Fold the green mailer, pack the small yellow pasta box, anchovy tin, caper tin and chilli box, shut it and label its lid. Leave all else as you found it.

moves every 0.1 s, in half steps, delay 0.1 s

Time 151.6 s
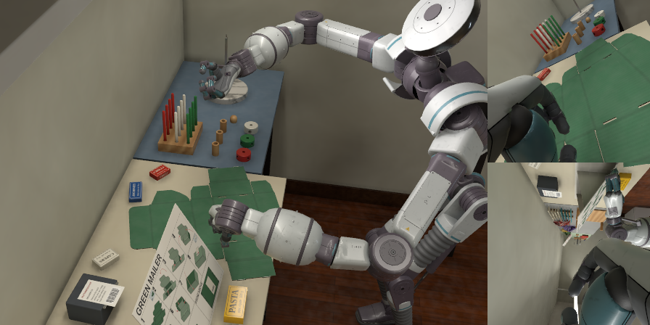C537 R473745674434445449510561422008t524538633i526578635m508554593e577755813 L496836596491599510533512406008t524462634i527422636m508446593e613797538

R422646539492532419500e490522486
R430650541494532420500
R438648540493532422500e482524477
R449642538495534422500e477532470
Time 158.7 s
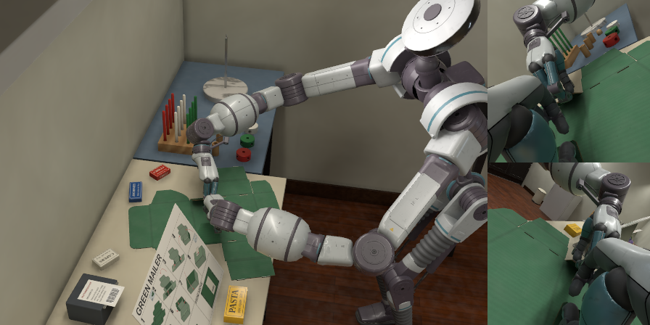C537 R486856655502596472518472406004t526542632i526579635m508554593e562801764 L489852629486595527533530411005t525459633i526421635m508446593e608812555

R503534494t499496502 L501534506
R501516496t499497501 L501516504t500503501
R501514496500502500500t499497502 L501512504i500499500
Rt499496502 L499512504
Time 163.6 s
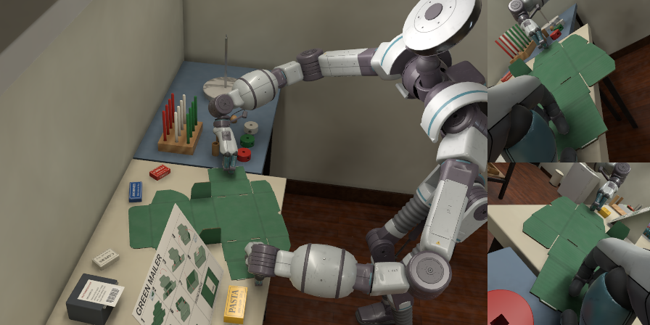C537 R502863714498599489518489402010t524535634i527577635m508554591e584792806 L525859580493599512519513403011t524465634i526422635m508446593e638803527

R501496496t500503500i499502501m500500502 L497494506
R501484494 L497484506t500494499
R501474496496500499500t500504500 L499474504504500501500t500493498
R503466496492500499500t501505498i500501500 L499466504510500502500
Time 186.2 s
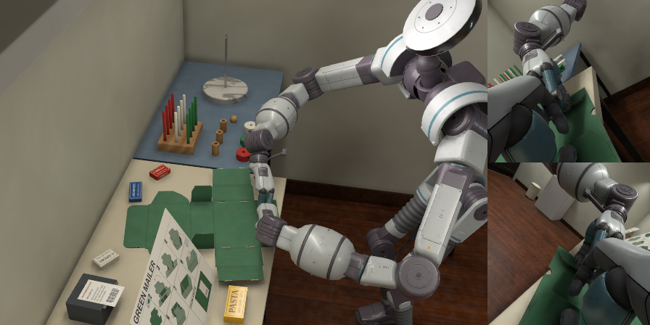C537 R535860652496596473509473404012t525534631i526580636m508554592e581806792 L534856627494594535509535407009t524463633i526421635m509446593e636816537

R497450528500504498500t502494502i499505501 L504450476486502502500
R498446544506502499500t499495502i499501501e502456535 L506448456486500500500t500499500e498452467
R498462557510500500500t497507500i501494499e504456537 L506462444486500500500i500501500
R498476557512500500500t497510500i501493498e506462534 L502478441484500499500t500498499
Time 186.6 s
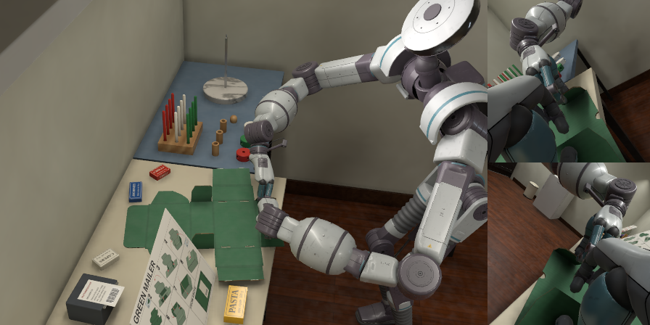C537 R534850660496597475507476403025t527525634i525586637m508554592e581798799 L535846621494596527508527404010t524464634i526421635m509446593e636807531

R502494545511500504500i501494499e509472530 L489486459484500497500
R509500532512502512500t499506499e510478526 L472484477486500498500
R523510522513504520500t499504499 L455486490488500498500
R532512516510504526500t500503499 L444490494488500498500
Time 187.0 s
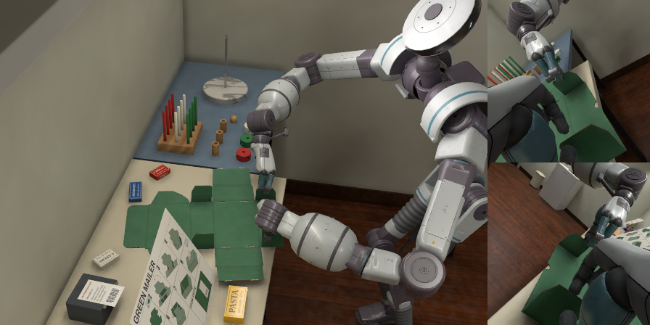C537 R535849669490598484507485401010t524536634i526579636m508554592e583793805 L532843613494598517509517402009t524463633i526421635m509446593e631803530

R525508506505502519500 L441496510490500498500
R511504504 L442506529494500501500
L441518551496500501500
R498502500500500500500 L442526567496500501500
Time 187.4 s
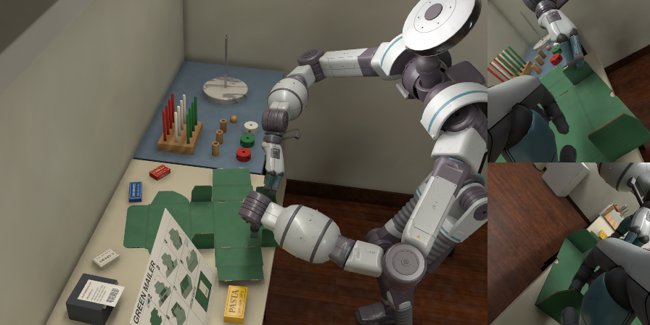C537 R539850670479597488507489401008t524538633i526579636m508554592e586793808 L520842616495599511509512401008t524463633i526421635m509446593e618804538

L452532569496500499500
L463536561e458512545
L478554543
R502500498 L492570525500500502500
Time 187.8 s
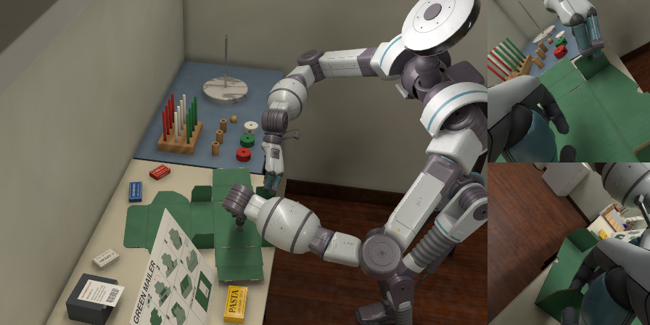C537 R538850670479597488507489401008t524538633i526579636m508554592e586793807 L510849629496599509508510401008t524463633i526421635m509446593e609807549

L500566510
L502544502500500502500
L500526500
L502524502
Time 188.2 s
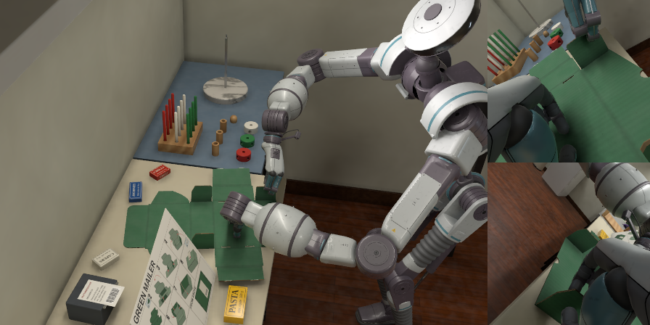C537 R538850670479597488507489401008t524538633i526579636m508554592e586793807 L509859631495599509508509401008t524462632i526421635m509446593e609810551

L502524502
hold
hold
hold
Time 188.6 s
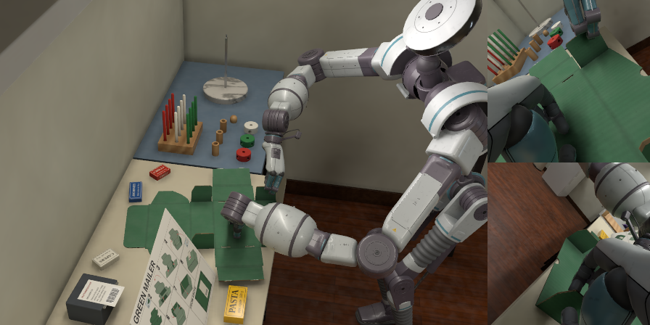C537 R539850670479597487507489401008t524538633i526579636m508554592e586793807 L509860631495599509509509401008t524462631i526421635m509446593e609811551

R496500501t500499500i500498499 Lt500500503
R493500503t500502500i501494499
Rt500503501i501495500 Lt499500503
R494502499t500504500i501495500 Lt499500504
Rt500504500i500495500 Li500499502
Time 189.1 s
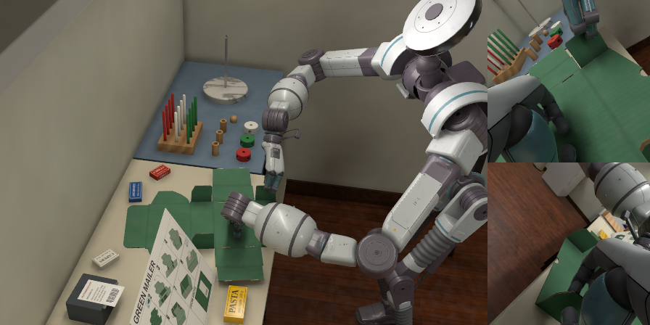C537 R538850671479597487507489401004t524540633i527574635m508554592e586793807 L509860631495600509509509401008t524462632i526421635m509446593e609810551

Rt500503500i500495500
Rt500503500i500495500
R496500501t500504500i501495500 Lt499501504
R488494500500500498500t500504500i501496500
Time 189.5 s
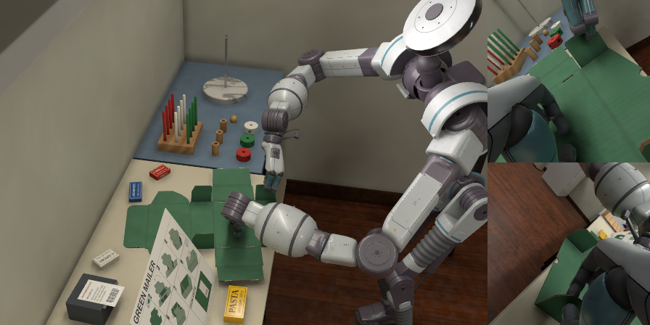C537 R538850670479597487507489401000t524544633i527569636m508554592e586793807 L509859631495600508509509401007t524461633i526421635m509446593e609810551

R476488498501498496500t500504500
R466484496501498494500t500501499i500498499
R460484497502500490500t500504497i500495497m500500498 Lt499502503
R452486498500500486500t501508495i502491495m500499496 Li499500500
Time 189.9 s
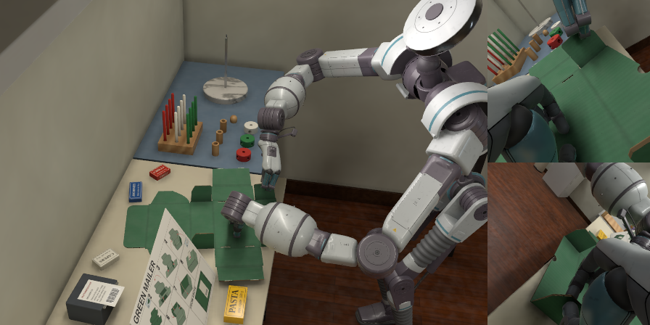C537 R534847670482598488508489401000t525546634i528567636m508554592e582792805 L509859631495600508509509401007t524461633i526421636m509446593e609810551

R446490497501498482500t501509495i502491494
R442494494502496478500t501510495i502490495m500500496 Lt500503503
R438498493502496474500m500500496e458496452 Lt501504504
R436508493503498472500i501491495m500500496 Lt502505504
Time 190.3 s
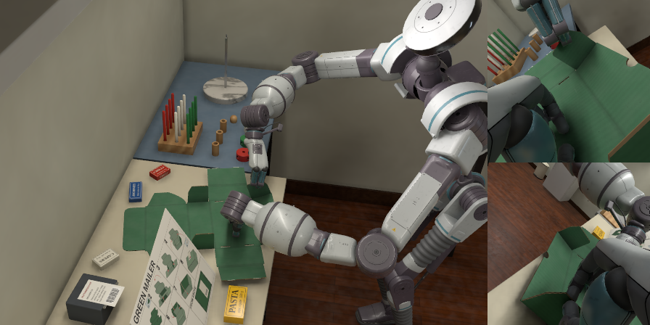C537 R524845670496599489508489401000t526547633i529565635m508553587e575792797 L509859632495600508509509401006t522460633i526421635m509446593e609810552

R440516494503498472500m500500496 Lt503506504
R462516496501498482500
Rm500500496 Lt504507504
hold
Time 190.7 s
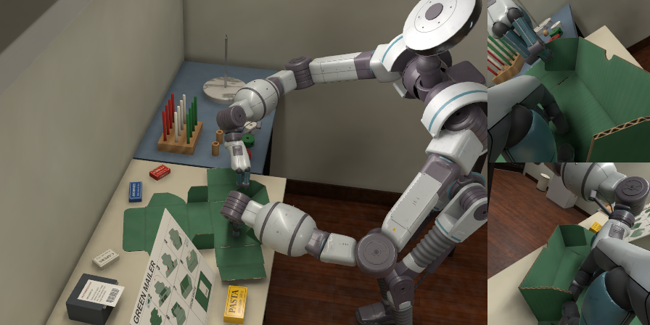C537 R516847669512599490508489401000t526546633i528565635m508554583e570793789 L509859632495599509508509401006t522460632i526421635m509446593e609810552

Rm500501497 Lt504508505
Lt505508505
Rt499508496i501493496
R504506499500500502500t500503499i501498499m500500501
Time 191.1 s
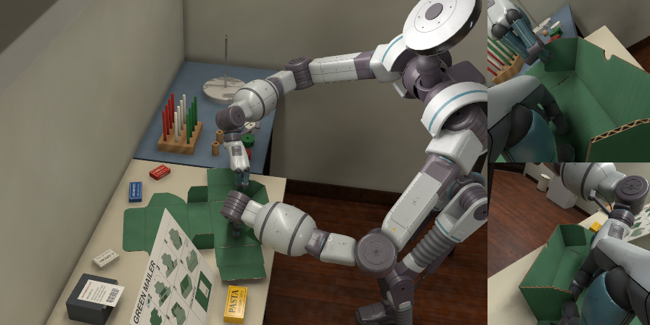C537 R516847669512599490507489401000t526546633i528565635m508555579e570793789 L509859632495599508508509401006t522460633i526422635m509446593e609810552

R514506500499500504500t500499500i500501500m500499501 Lt506509505
R516504501499500504500
R514502502499500504500t500498500 Lt506510505
R510496502499500504500i500501500
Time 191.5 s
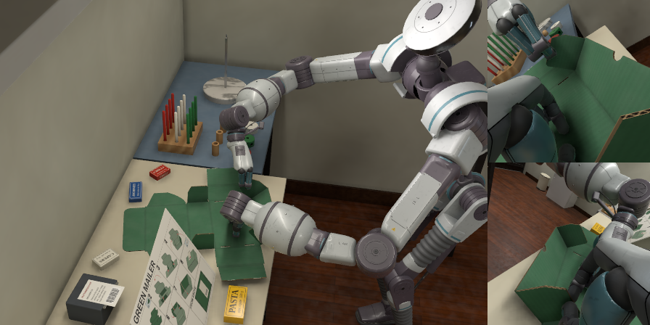C537 R519846669509599489508489401000t526545633i528566635m508554581e572793792 L508859632495600508508509401007t524461633i526422635m509446593e609810552

R506486499499500504500t500497500i499503500
R502452498501500504500t500493500i499509500m500500504e496474513
R497422504499502506500t499491500i498511500m500500508e493462517
R479442525496502513500t499494500i499509500m500500508e511472530
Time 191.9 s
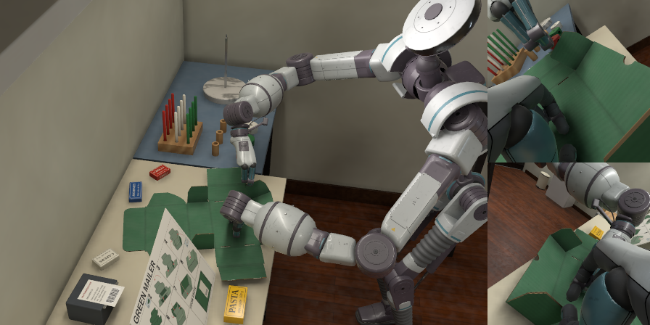C537 R520837669504599489507489401005t525539633i527574635m508553584e572788795 L508859632495600508508509401008t525462633i526421635m509446593e609810552

R465488551491502517500t499499500m500501507e529492542 Lt504509504
R458512578488502510500m500501505e542500550
R460514592487500504500e544500550
R463512597488500500500e544498548 Lt503507503
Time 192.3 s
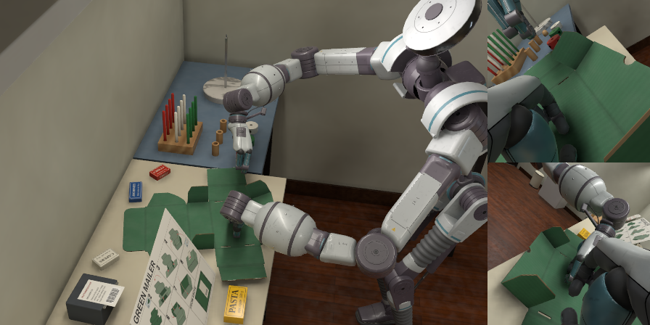C537 R512835684496598482508482402009t524537633i526579635m508554592e579787804 L509860632495600508508509401009t525463632i526422635m509446593e609810552

R470516594488500498500e543500542
R475520585490500498500
R481530572490500498500 L505524497t502505503i499498502
R486542558492500499500 Lt502505502
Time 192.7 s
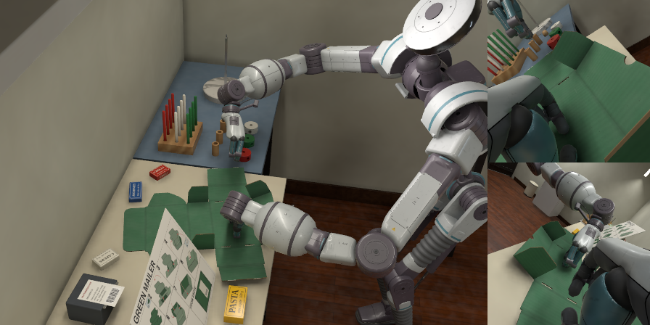C537 R507839702497596473508474404009t524537633i526579635m508554592e587788812 L509860632495599509508509401009t525463631i526422635m509446593e609810552

R490546549492500499500
R493532527 Lt501504502
Lt501503502
Li499497503
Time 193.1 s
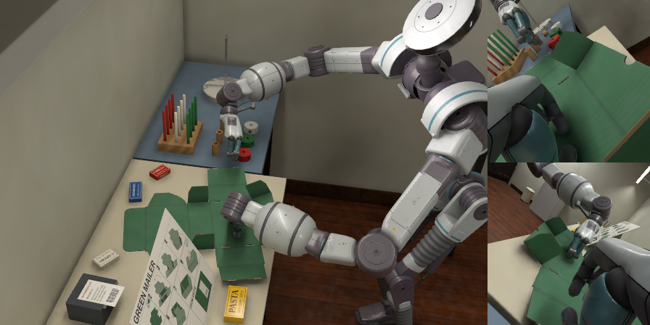C537 R506845708498595470508470405009t524537633i526579635m508554592e591790813 L509860632495599509508509401009t525464631i526422634m509446593e609810552

R498502498 Lt501502501
R498502500 Lt500502501
Lt500501500i499497503
R487520502498498500500
R469552505494492499500e483526471
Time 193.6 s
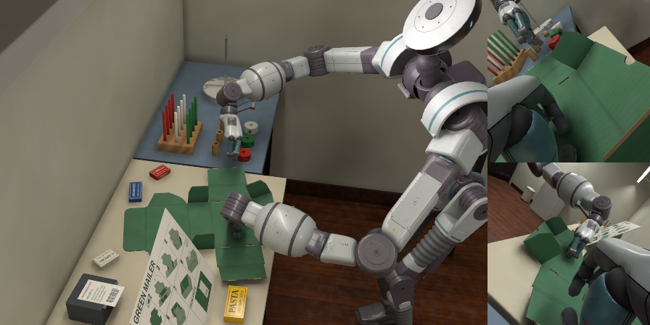C537 R506845708498595470508470405009t524537633i526579635m508554592e590791813 L509860632495599509508510401009t525464630i526422634m509446593e609811552

R464570506492490499500 Lt500500501i499497504
R477566502490494498500
R494550501492500499500 Li499496504
R500538500494502501500 Lt499500500
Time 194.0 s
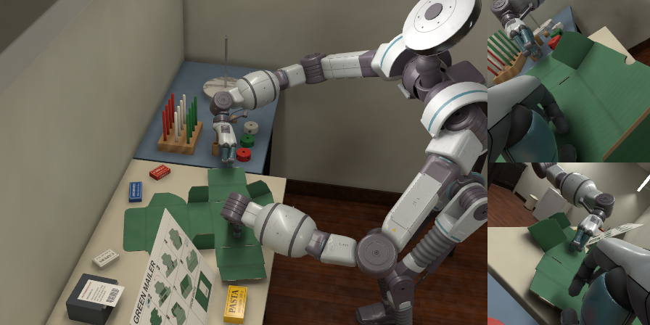C537 R501858709501593464512464408009t524537633i526579635m508554592e588799806 L509860632495599510509510401009t525463630i526422634m509446593e610811552

R499522496
R497514491500500500500 Lt499499500i499496504
R500512488 Li499496505
R501512482
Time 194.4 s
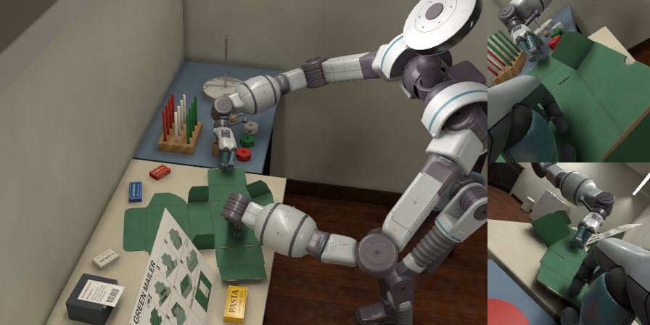C537 R501861708499593462512463408009t524537633i526579635m508554592e588800805 L509860632495599510509510401008t524463630i526421634m509446593e609811552

R501500482 Lt499499501
R501484482t500501501e496494501
R502462478496500499500e495486505
R503446472496500499500e493484505 Lt500500502
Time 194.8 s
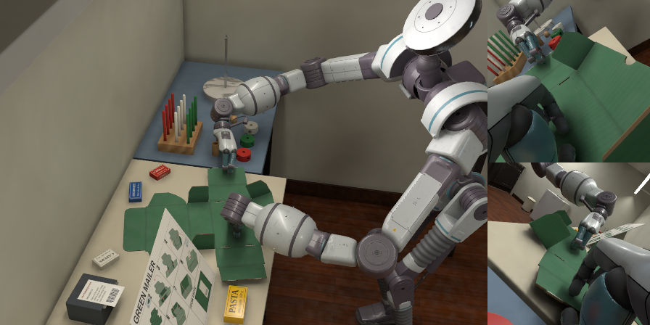C537 R502858705500593462512463408009t524537633i526579635m508554592e587799805 L509860632495599510509510401007t524461631i526422635m509446593e610811552

R503440460496500499500e490486500
R505440448e485486495 Lt500501502i499495505
R507442438502500498500t500501499e477482490 Li498495505
R508444432510500500500
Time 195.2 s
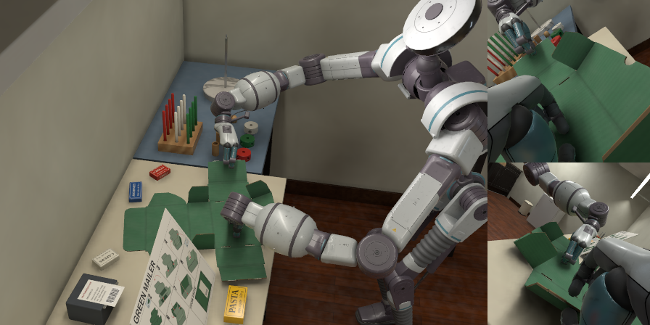C537 R503845696500592461512461409009t524537634i526579635m508554592e584795805 L509860631495599510509510401007t524461632i526422635m509446593e609811552

R509450426516500501500 Lt500502502
R509454422518498501500
R508462416518498503500
R509470412516500503500e449474455
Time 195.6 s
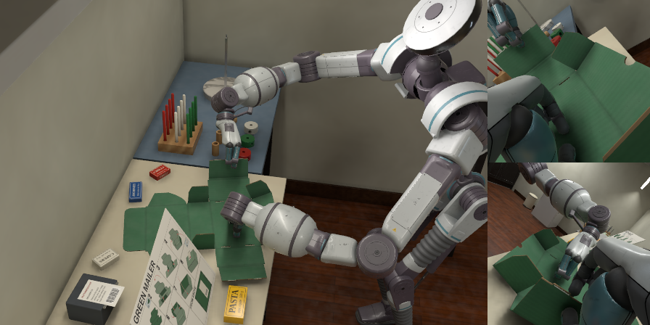C537 R505834681499596472513472405009t524537633i526579635m508554592e575790798 L509859632495599510509510401007t524461632i526422635m509446593e609811552

R500468431514500502500t500502500m500500501 Lt500503502
R480454472510500502500
R461444501506500501500 Lt500503503i498494505
R444446509506500499500
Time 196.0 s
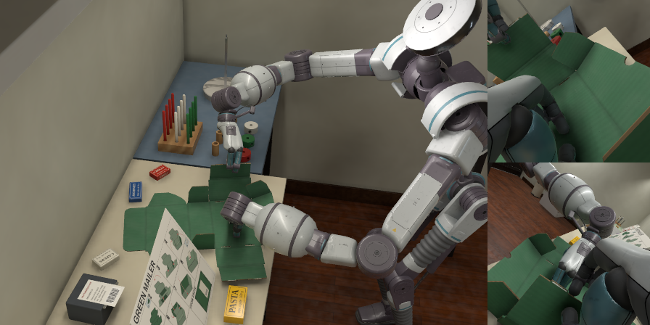C537 R504825671497598481513481403008t524538633i526579635m508554593e567784792 L509859631495599510508510401007t524461632i526422636m509446593e609811552

R429466500509500497500 Lt500504503i498494504
R415496485511500496500t500499500e451478433
R416518479511500494500e452482425
R448516485507500495500 Lt501505503
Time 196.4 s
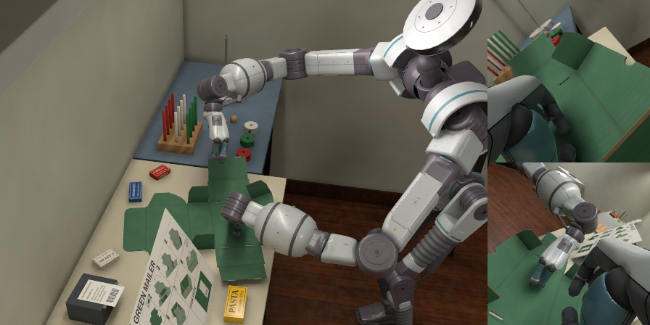C537 R489820670500599487513487402008t524538633i526579635m508554593e558779779 L509859631495599510509510401006t524461633i526422636m509446593e609811552

Li499493504
hold
R498502502500500500500 L498502502500500500500t501506503
Li498493503
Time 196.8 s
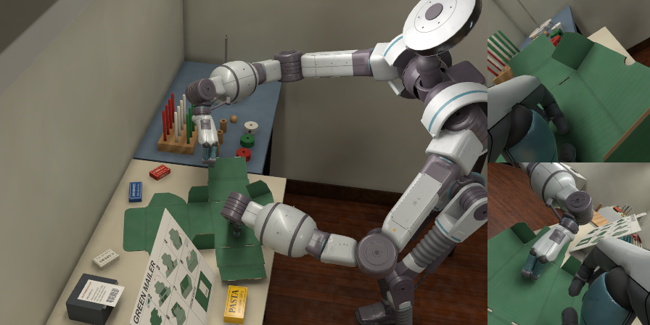C537 R485821669501599489513488401008t524538633i526579635m508554593e557779777 L509859631495599509508510401007t524461633i526421636m509446593e609810552

hold
L502506500t499501500i499498500
Lt499500500i499500500
R494506499500500498500 Li500501499
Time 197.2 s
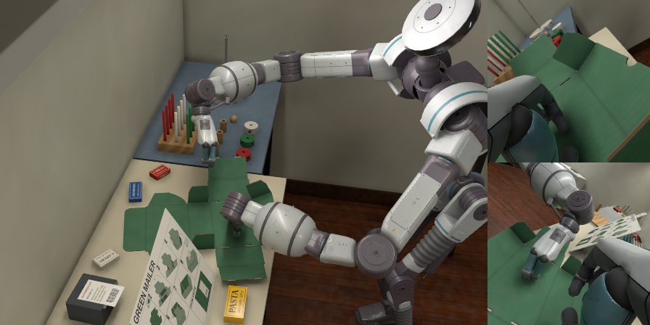C537 R485821669502599489513488401008t524538633i526579635m508554593e557779777 L509859632495599509508510401013t525465634i525416638m509446593e609810552

R469522491505500495500 Lt499499500i500503499
R444542482510498490500 Lt499498499i500503498
R429552476512498488500 Lt500498499i501504498
R431558476512500488500 Lt500498499
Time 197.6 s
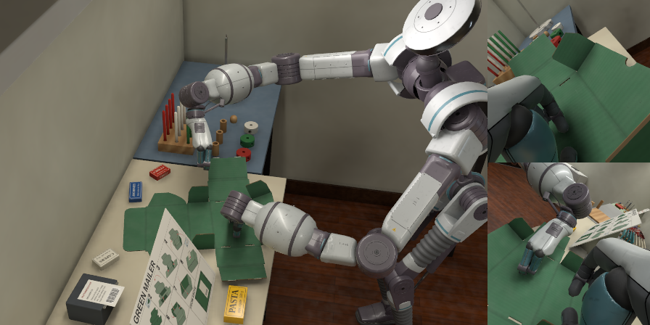C537 R478827667507599493513492401008t524538633i526579635m508554593e551779762 L509859632495599509508510401011t524464634i526419636m509446593e609811551

R458576487510500490500e477502413 Lt500498499
R485594495507500493500e492518442
R498584502505500497500
R500562502
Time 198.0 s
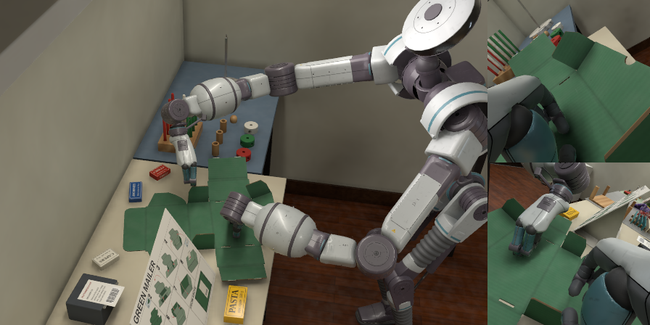C537 R470843665515599499513497401008t524538633i526579635m508554593e549781748 L509859631495599509508510401008t524462632i526421635m509446593e609810552

R500540500
R500526498
R500512500 Lt500500501
Lt500501501
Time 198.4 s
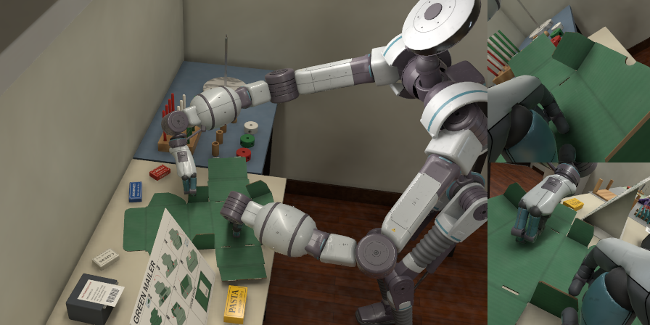C537 R470851665515599499513497401008t524538633i526579635m508554593e549784746 L509859632495599509508510401008t524461632i526421635m509446593e609810552

R500502502
hold
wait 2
Lt501501501
R502500498
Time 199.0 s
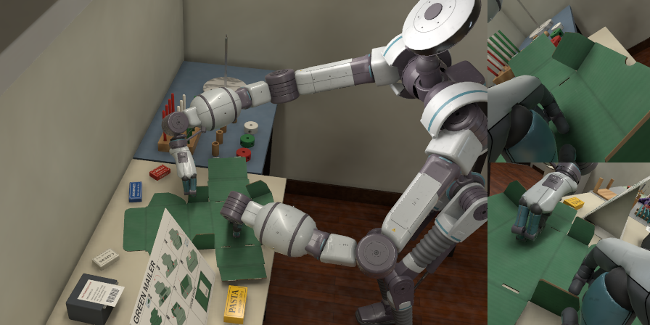C537 R470851665515599499513497401008t524538633i526579635m508554593e549784746 L509859632495599509508510401008t524462633i526421635m509446593e609810552

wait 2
Lt501502501
hold
Rt500503500i500497500 L500504500
R500502498t500505500i500495500 L500506500t500502501
L500508500
